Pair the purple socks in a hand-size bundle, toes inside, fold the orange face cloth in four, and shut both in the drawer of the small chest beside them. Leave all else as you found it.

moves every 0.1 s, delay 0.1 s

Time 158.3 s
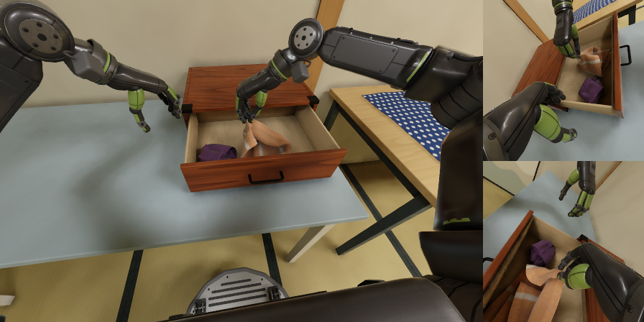C549 R505573356494600501401494510000t515543624i521560624m501552626r487550622l473552609e591532312 L450564340500600500431500428066t515494625i521413626m504413625r487413622l472410609e384552278 E492549

R534494502
R537500503
R536507503
R532514504e516509490
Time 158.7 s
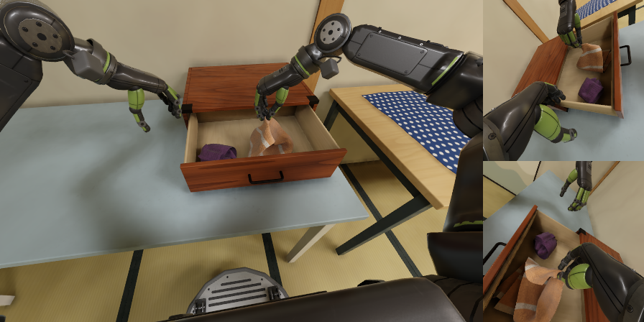C549 R519573358494600501401494510000t515543624i521560624m501552626r487550622l473552609e598534307 L450564340500600500431500428066t515494625i521413626m504413625r487413622l472410609e384552278 E492549

R528519505e513507491
R525522505e511511493
R523523504e509514495
R520522503e507511496
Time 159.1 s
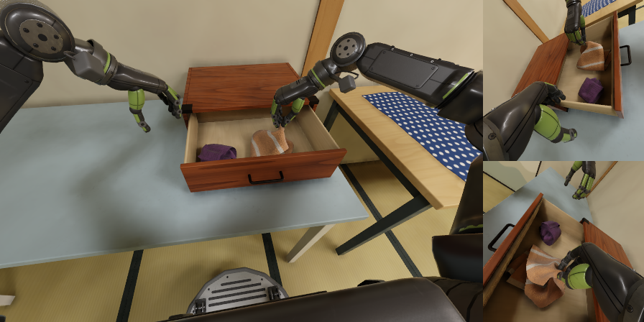C549 R531582360494600501401494510000t515543624i521560624m501552626r487550622l473552609e605539303 L450564341500600500431500428066t515494625i521413626m504413625r487413622l472410609e384552278 E492549

R518522503
R515520503
R513520502
R511520502
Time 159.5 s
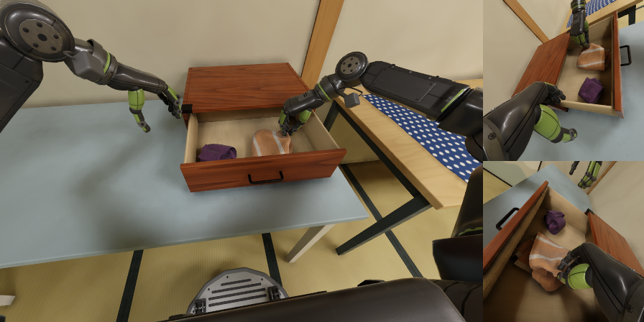C549 R539591362494600500401494510000t515543624i521560624m501552626r487550622l473552609e608544302 L450564341500600500431500428066t515494625i521413626m504413625r487413622l472410609e384552278 E492549

R509519501
R508516501
R507512501
R504506500
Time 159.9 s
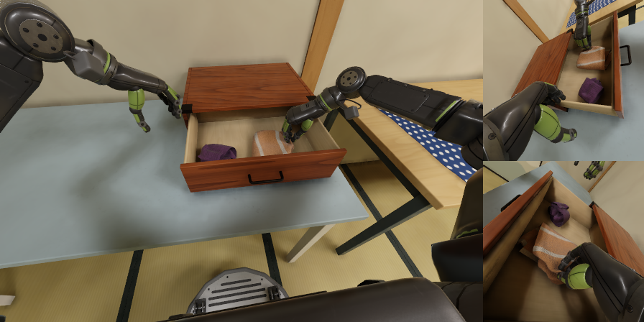C549 R543600363495600501401495510000t515543624i521560624m501552626r487550622l473552609e609548301 L450564341500600500431500428066t515494625i521413626m504413625r487413622l472410609e384552278 E492549

hold
hold
hold
R501499499t506538477m504486493l499500500
R502499499t503523488i500492497m503495496r499509502l497509502
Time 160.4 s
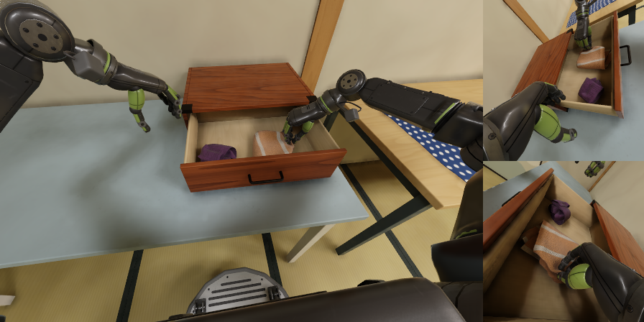C549 R543601363495600501401495510000t515543624i521560624m501552626r487550622l473552609e609548301 L450564341500600500431500428066t515494625i521413626m504413625r487413622l472410609e384552278 E492549

R502498499t501488500i500513501m501518501r498526503l497524503
R502498499t500462501i500527501m500533500r499535500l501530501
R502497499t499457501i500529501m502535499r501526499l503528497
R502496499t499468500i500522499m502522498r502513498l503515497
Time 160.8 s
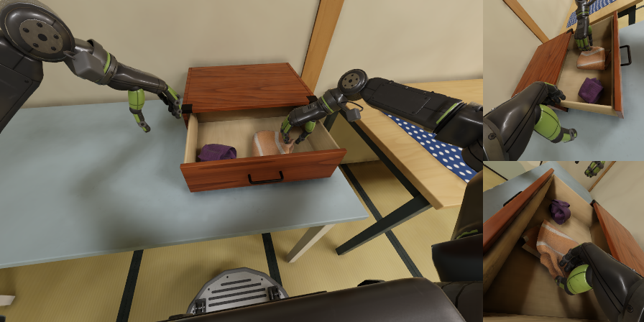C549 R544600363495600501401495510037t516524625i521578626m502574627r486578624l471579612e610548300 L450564341500600500431500428066t515494625i521413626m504413625r487413622l472410609e384552278 E492549

R502491498t499489499i500507500r501508499l501509497
R500484498500499500500i500500499
R495479497500497500500i500498500e497490502
R489479496500497500500i500498500
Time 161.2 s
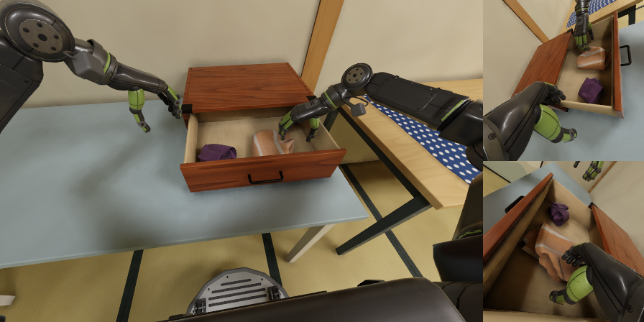C549 R545596363495600500401495509071t514504624i521590625m504589625r487589622l473588609e610547300 L450564341500600500431500428066t515494625i521413626m504413625r487413622l472410609e384552278 E492549

R479484495500496500500
R471490495500496500500
R466495494500496500500
R465498494500496500500
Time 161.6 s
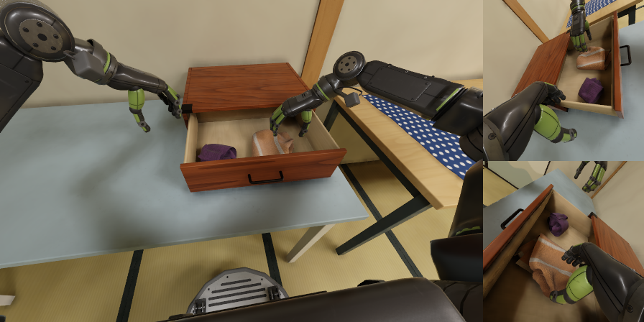C549 R535590361495600500400495503070t514504625i521589625m504589625r487590622l473588609e607544303 L450564341500600500431500428066t515494625i521413626m504413625r487413622l472410609e384552278 E492549

R466500494500496500500e483497514
R467501494500496500500e482494513
R469504495500496500500
R473508495
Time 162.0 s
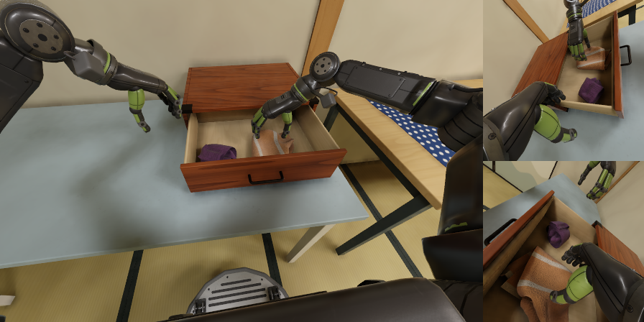C549 R521591358495600500400495497070t514504625i521589625m504589625r487590622l473588609e600542308 L450564340500600500431500428066t515494625i521413626m504413625r487413622l472410609e384552278 E492549

R479508496501499500500
R484508497501499500500
R492504498
hold
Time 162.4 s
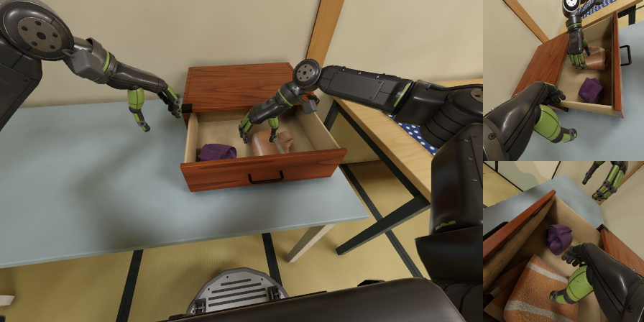C549 R512594357495600500400495495070t514504625i521589625m504589625r487590622l473588609e594543312 L450563340500600500431500428066t515494625i521413626m504413625r487413622l472410609e384552278 E492549

hold
hold
hold
R500507499t501504500i500495500m500495500r500496500l499498500
R500514499l499498500
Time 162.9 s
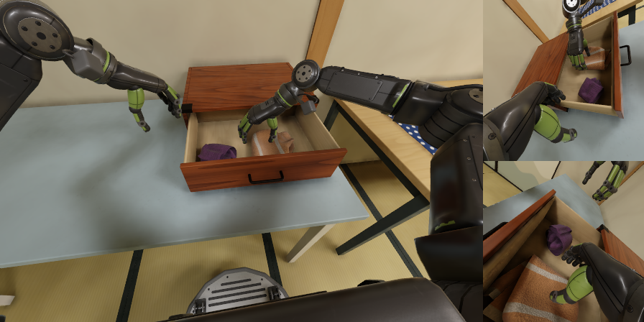C549 R512594357495600500400495495070t514504625i521589625m504589625r487590622l473588609e594543312 L450563340500600500431500428066t515494625i521413626m504413625r487413622l472410609e384552278 E492549

R500518499t500504500i500495500m500495500r500496500l499499499
R500516499t500504500i500495500m500495500r500496500l499502499
R500512499t500504500i500495500m500495500r500495500l499503498
R501508499t500504500i500495500m500495500l499503498
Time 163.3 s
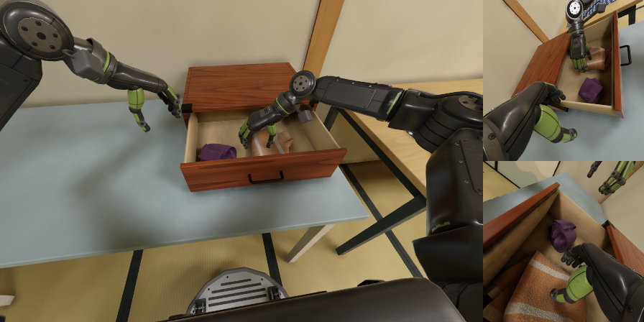C549 R512601357495600500400495495060t515508625i521583625m504583625r487585622l473583611e594547312 L450563340500600500431500428066t515494625i521413626m504413625r487413622l472410609e384552278 E492549

Rt500504500i500495500m500495500r500495500l499508498
R502503499t500505500i500495500m500495500r500495500
R503503499t500505500i500495500m500495500r500495500
R503502499t500505500i500495500m500495500r500494500
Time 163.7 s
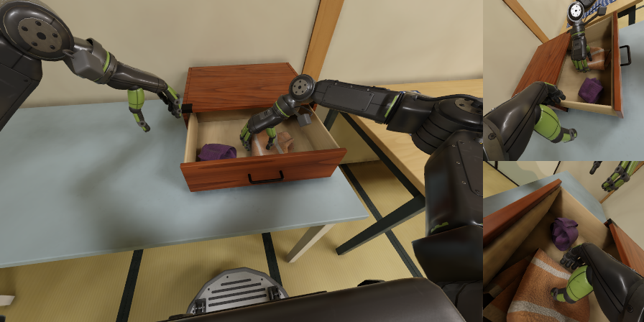C549 R512603357495600500400495495052t515510624i521577625m504577625r487579622l472588610e594548313 L450563341500600500431500428066t515494625i521413626m504413625r487413622l472410609e384552278 E492549

R503502499t500505500i500495500m500495500r500494500
R503502499t500505500i500495500m500495500r500494499
R503502499t500505500i500495500m500495500r500494499
R503502499t500505500i500495500m500495500r500494500e501498499
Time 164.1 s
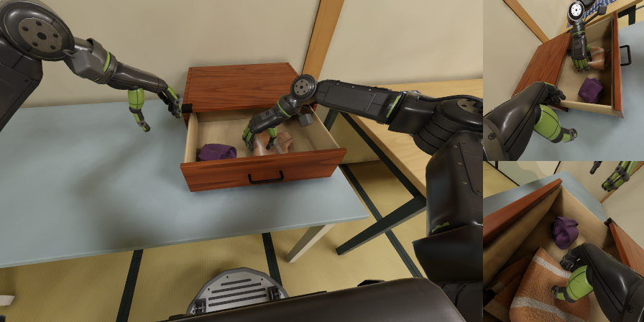C549 R514603358496600500400496495041t515514624i521571625m504571625r487572622l472591609e595548312 L450563341500600500431500428066t515494625i521413626m504413625r487413622l472410609e384552278 E492549

R504502499t500505500i500495500m500495500 Le499497499
R504502499t500505500i500495500m500495500r500495500
R503502499t500505500i500494500m500495500r500494500
R503502499i500494500m500495500
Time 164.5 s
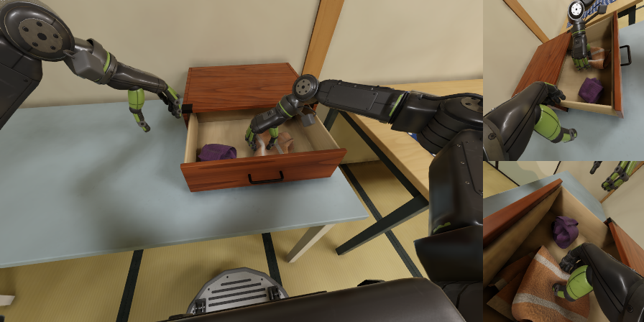C549 R515603358495600500400495495031t516519624i521565626m504565625r487566622l472591609e595547312 L450564341500600501431500428066t515494625i521413626m504413625r487413622l472410609e384552278 E492549

R504502499t500505500i500494500m500495500r500495500
R504502499i500494500m500495500r500494500
R504502499t499504500i500493500m500495500r500494500
Rt499504500i500493499m500495500r500494500
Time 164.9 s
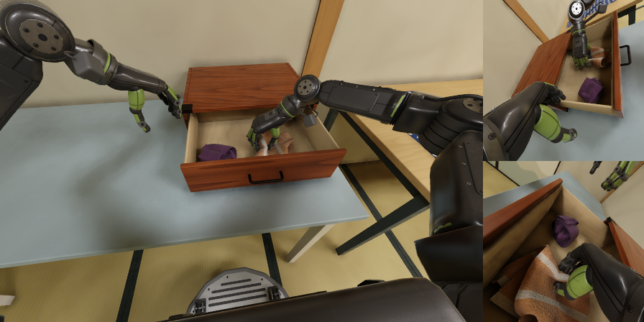C549 R516603358495600500400495495022t516523624i521559626m504559626r487560622l472590609e596547311 L450564341500600500431500428066t515494625i521413626m504413625r487413622l472410609e384552278 E492549

R504502499t500505500i500491499m500494500r500494500
R504502499t500505500i500492498m500494499r500494499
Rt500505500i500492498m500494499r500494499l501500500
Rt500505500i500495498m500494499r500494499
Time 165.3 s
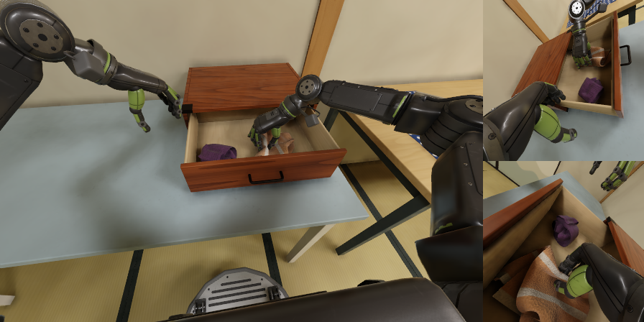C549 R517603358495600500400495495014t515526624i521555627m504554626r487553622l472590609e597547311 L450564341500600500431500428066t515494625i521413626m504413625r487413622l472410609e384552278 E492549

R502503499t500502500m500494500r500496500
Rt501511497i499493497m500497498
Rt503528491i498484493m500493495l500499500
Rt505542482i497477488m501489492l500498501
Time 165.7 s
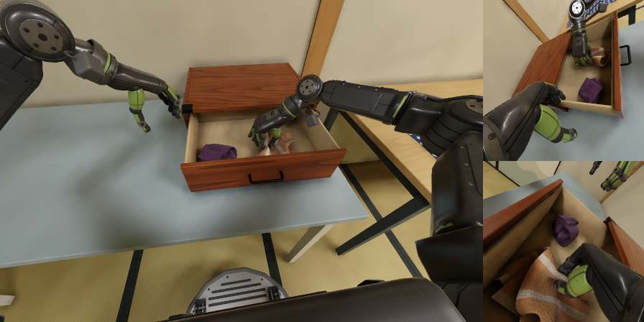C549 R517603358495600500400495495010t515525625i521550625m504550627r487548622l472591609e597547311 L450564341500600500431500428066t515494625i521413626m504413625r487413622l472410609e384552278 E492549

Rt506544480i497476488m501488493l500498501
Rl501497501
Rl501499500
Rm499487493
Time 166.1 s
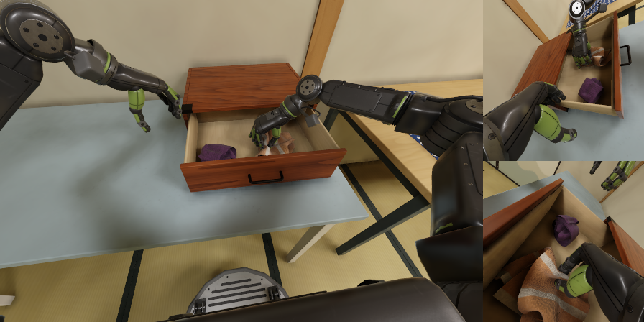C549 R517603358495600500400495495007t515529624i521550625m506551626r487548622l472588610e597547311 L450564341500600500431500428066t515494625i521413626m504413625r487413622l472410609e384552278 E492549

Rt505542480
hold
hold
R501494499
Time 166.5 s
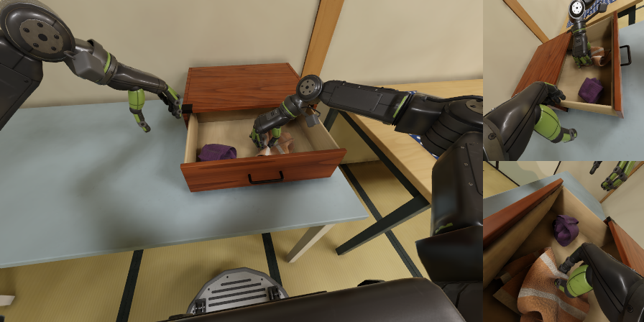C549 R517603358495600500400495495006t515529624i521550625m509551626r487548622l472586610e597547311 L450564341500600500431500428066t515494625i521413626m504413625r487413622l472410609e384552278 E492549

R502484499
R502472499
R503463499
R503460499500500499500
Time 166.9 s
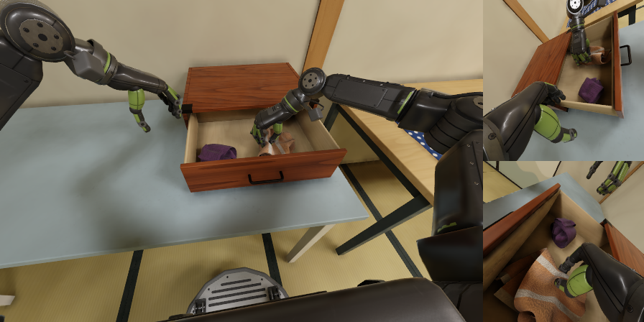C549 R518597357495600500400495495006t515529624i521550625m509551626r487548622l472586610e597545310 L450564341500600500431500428066t515494625i521413626m504413625r487413622l472410609e384552278 E492549

R503460499
R503460500e497482499
R505459500500500499500e496480499
R506460500500499498500e495482499
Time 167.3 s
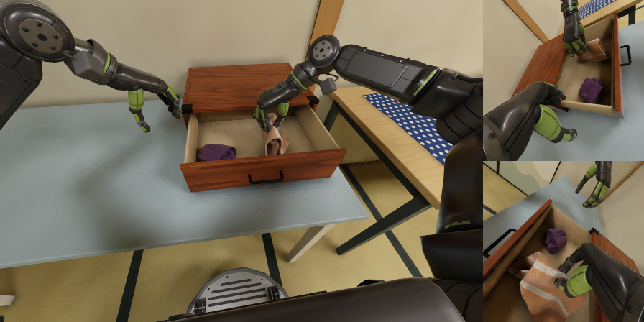C549 R519583358496600500400496495006t515529624i521550625m509551626r487548622l472586610e597539309 L450564340500600500431500428066t515494625i521413626m504413625r487413622l472410609e384552278 E492549

R506461500e494483499
R506461500500500498500
R507462500
R506468499500500499500
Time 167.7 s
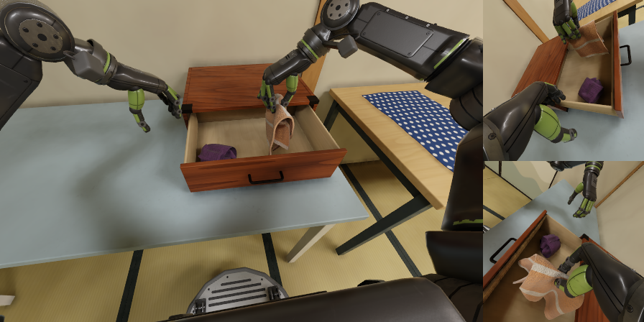C549 R522564358498600500400498494006t515529624i521550625m509551626r487548622l472586610e595531308 L450564340500600500431500428066t515494625i521413626m504413625r487413622l472410609e384552278 E492549

R505477499500500499500
R503488499
hold
R500499499
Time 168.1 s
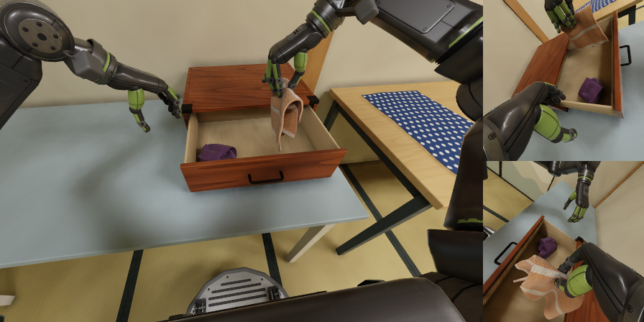C549 R524554358500600500400500495006t515529624i521550625m509551626r487548622l472586610e594527308 L450564340500600500431500428066t515494625i521413626m504413625r487413622l472410609e384552278 E492549

hold
hold
hold
hold
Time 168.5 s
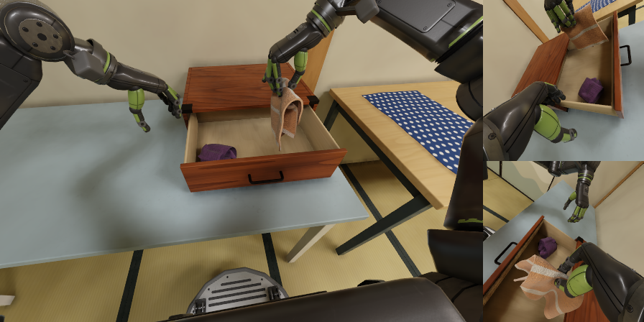C549 R524554358500600500400500495006t515529624i521550625m509551626r487548622l472586610e593527308 L450564340500600500431500428066t515494625i521413626m504413625r487413622l472410609e384552278 E492549

hold
hold
hold
hold
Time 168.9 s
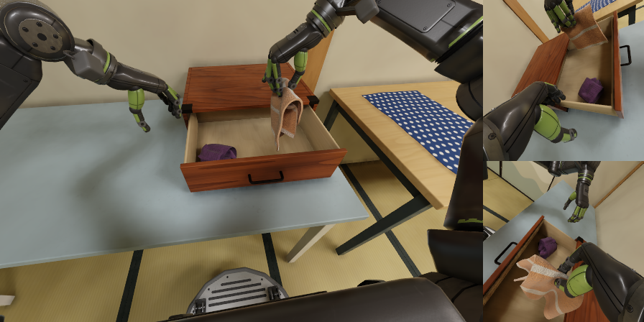C549 R524554358500600500400500495006t515529624i521550625m509551626r487548622l472586610e593527308 L450564340500600500431500428066t515494625i521413626m504413625r487413622l472410609e384552278 E492549

hold
hold
hold
hold
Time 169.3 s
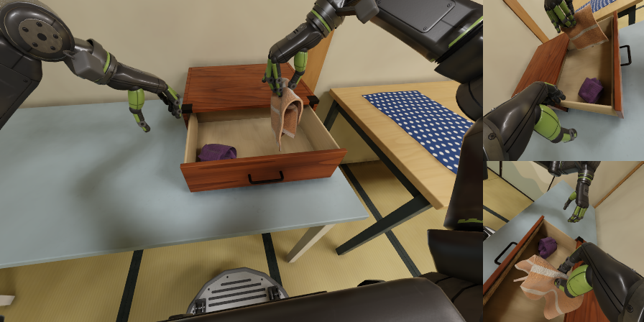C549 R524554358500600500400500495006t515529624i521550625m509551626r487548622l472586610e593527308 L450564340500600500431500428066t515494625i521413626m504413625r487413622l472410609e384552278 E492549

hold
hold
hold
hold
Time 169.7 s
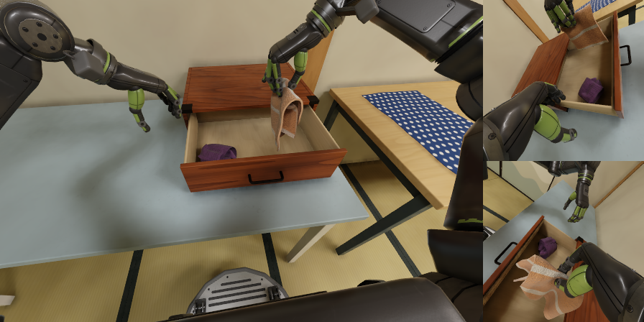C549 R524554358500600500400500495006t515529624i521550625m509551626r487548622l472586610e593527308 L450564340500600500431500428066t515494625i521413626m504413625r487413622l472410609e384552278 E492549

hold
hold
hold
hold
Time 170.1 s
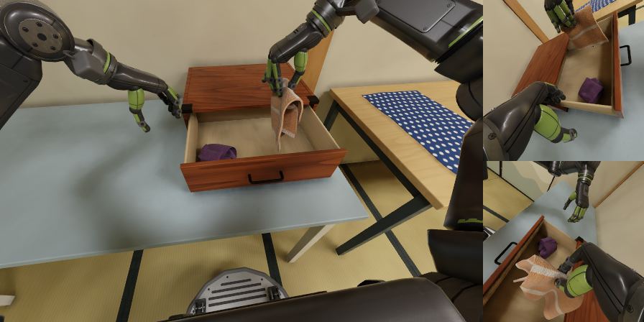C549 R524554358500600500400500495006t515529624i521550625m509551626r487548622l472586610e593527308 L450564340500600500431500428066t515494625i521413626m504413625r487413622l472410609e384552278 E492549

hold
hold
hold
hold
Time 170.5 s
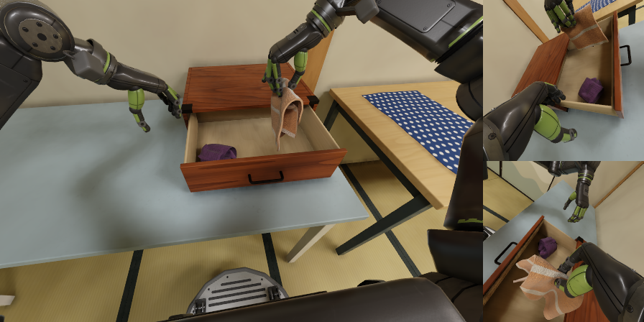C549 R524554358500600500400500495006t515529624i521550625m509551626r487548622l472586610e593527308 L450564340500600500431500428066t515494625i521413626m504413625r487413622l472410609e384552278 E492549

R495498498500504500500
R489497498500508500500
R484496497500512500500
R481496496501515500500e499489496
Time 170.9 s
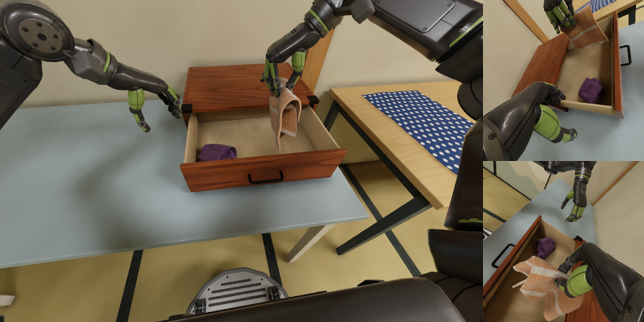C549 R523554358500600500400500498006t515529624i521550625m509551626r487548622l472586610e593526308 L450564340500600500431500428066t515494625i521413626m504413625r487413622l472410609e384552278 E492549

R479495496501517500500
R478495496500517500500
R478495496500517500500
R479495496500517500500
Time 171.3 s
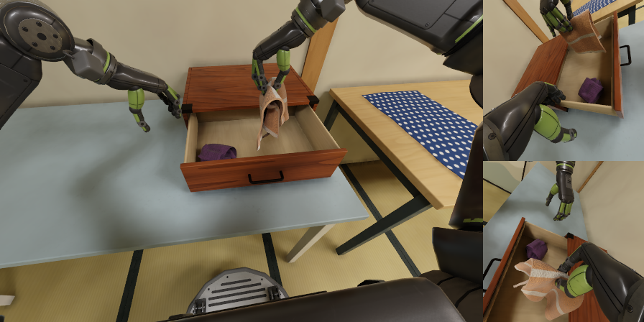C549 R513552357500600500403500524006t514529624i521549625m509551626r487549622l472587610e592521307 L450564340500600500431500428066t515494625i521413626m504413625r487413622l472410609e384552278 E492549

R479495496501517500500
R480495496501517500500m496486493
R483495497500514500500e489483497
R487496498500510500500
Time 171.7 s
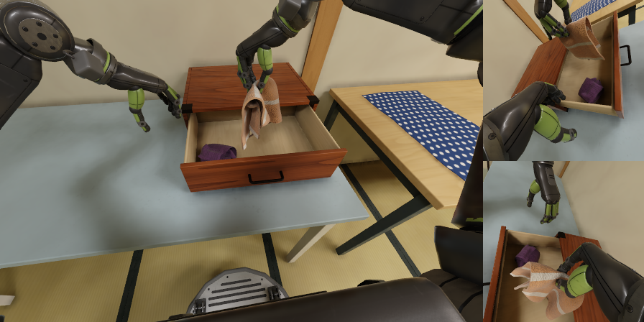C549 R504550356500600500412500547006t512529624i521549625m509551626r487549623l472587610e589515306 L450564341500600500431500428066t515494625i521413626m504413625r487413622l472410609e384552278 E492549

R494498498500506500500t508542479
Rm497485492
R501499499
hold
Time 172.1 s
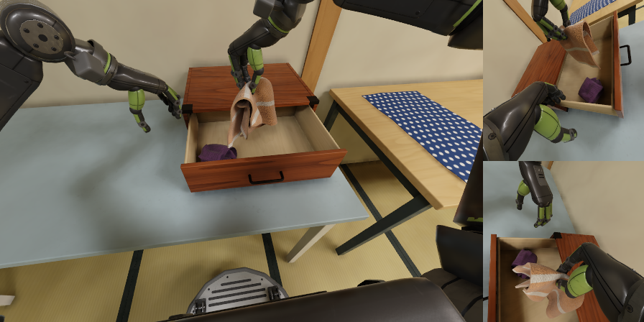C549 R501550355500600500417500556006t512529624i521549625m507551627r487549623l472587610e586512305 L450564341500600500431500428066t515494625i521413626m504413625r487413622l472410609e384552278 E492549

hold
hold
hold
hold
